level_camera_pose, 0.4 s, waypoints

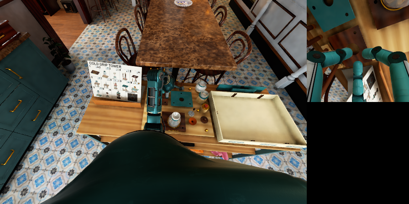R 84 611 444, 6 99 12, -84 12 -53, 20, tips 0 -20 150, 15 9 149, -15 8 149. Base. Head -11 59. Camera 824, 0 85 52, 100 0 0
R521653361506599512416512447020t500500500i500500500m500500500 B500500500 E500500

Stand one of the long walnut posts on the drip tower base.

R503641396511596527414523453036t500494502i507504503m492505503
